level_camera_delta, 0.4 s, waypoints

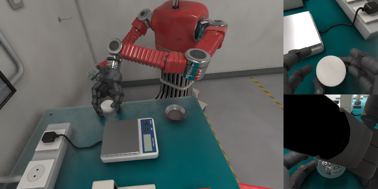R -182 497 459, 38 27 -88, -92 0 -40, 50, tips 19 -33 146, 18 33 146, -18 34 146, -18 -33 146. L -182 442 446, -24 67 -71, -95 1 33, 67, tips 18 42 146, 18 -42 146, -18 -42 147, -18 42 147. Camera 525, -5 67 74, 100 7 0

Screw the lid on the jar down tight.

R500501500500500500485t500524492i501466488m501464488r501534488 L500502500500500500498t500498500i500502500m500502500r500498500
